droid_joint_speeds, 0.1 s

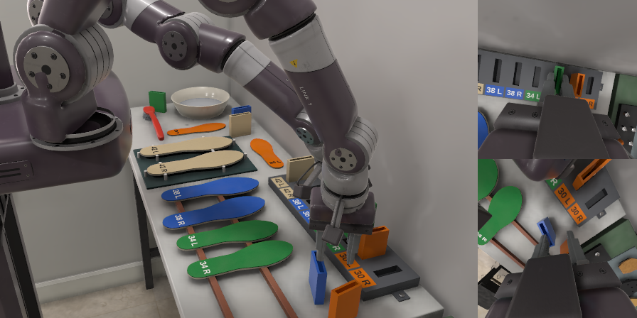R joints 26 26 62 62 23 31 -108, 437 -327 101, 10 17 -98, 88 -48 1, 38. L joints -47 77 22 21 -33 43 69, 554 -219 100, 51 0 -86, 0 -100 0, 15. Torso joints 805. Base. Camera 75 -867 598, 30 84 -46, 94 -33 0

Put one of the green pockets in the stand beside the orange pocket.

[-0.05, -0.11, 0.08, 0.10, -0.16, 0.03, -0.36, 0.60, 0.00, 0.00, 0.00, 0.00, 0.00, 0.00, 0.00, 0.88, 0.000, 0.000, 0.000, 0.00]
